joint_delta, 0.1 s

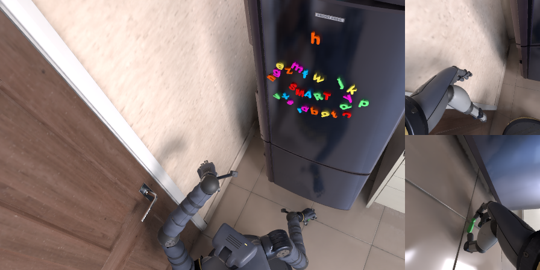R joints -15 14 11 77 -31 -62 57, 263 -511 3, -38 -23 -90, 53 -85 -1, 23, tips 16 20 107, 17 72 108, 6 43 70, -10 41 62, -22 40 56. L joints 159 0 -92 55 118 -107 58, 370 -50 939, 0 0 -100, -100 0 0, 96, tips 15 12 123, 21 -106 124, 4 -106 125, -13 -107 122, -28 -104 102. Torso joints 145. Camera -251 -124 2397, 50 4 -87, -28 -94 -20

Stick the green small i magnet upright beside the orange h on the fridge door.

R458505529534564576511498t499500500i500497499m500500501l500500500
